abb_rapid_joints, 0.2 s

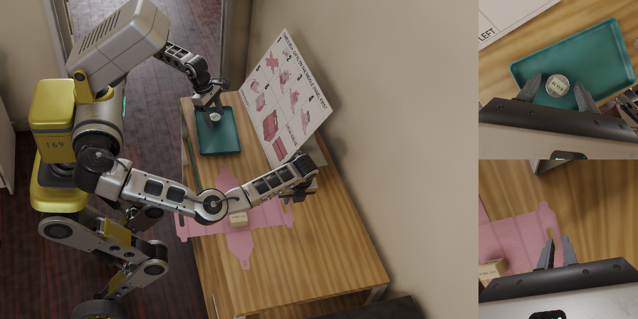R joints 71 16 -62 48 -107 89 -69, 592 -138 38, -2 21 -98, 100 9 0, 17. L joints 21 62 -33 127 -122 77 15, 388 234 28, 31 -21 -93, -56 -83 0, 65. Torso joints 285. Base. Camera 255 -1052 1316, 12 64 -76, 99 -10 6
T_ROB_R: MoveAbsJ [71.2,16.5,-61.8,47.6,-107.3,89.2,-69.0], vmax, fine, tool0;
T_ROB_R: g_MoveTo 16.7;
T_ROB_L: MoveAbsJ [21.4,62.0,-33.0,127.4,-121.6,77.4,14.8], vmax, fine, tool0;
T_ROB_L: g_MoveTo 64.9;
Set_torso [285.3];
Set_base [0.0,0.0,0.0];

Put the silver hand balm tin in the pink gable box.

T_ROB_L: MoveAbsJ [21.3,62.3,-32.9,127.2,-121.2,77.1,14.0], vmax, fine, tool0;
T_ROB_L: g_MoveTo 27.9;
Set_base [-0.2,0.1,0.0];
